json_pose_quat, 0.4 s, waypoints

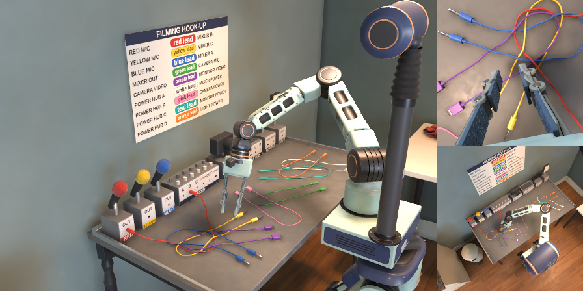R 437 176 100, -3 38 -92, 89 44 15, 32. Base. Camera -361 1251 899, 57 -73 -39, -79 -61 -3
{"arm": {"position": [0.437, 0.176, 0.100], "rotation": [0.114, -0.505, -0.841, -0.157], "gripper": 0.032}, "base": [0.000, 0.000, 0.000]}

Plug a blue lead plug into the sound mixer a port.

{"arm": {"position": [0.381, 0.204, 0.095], "rotation": [0.203, -0.272, -0.936, -0.097]}}
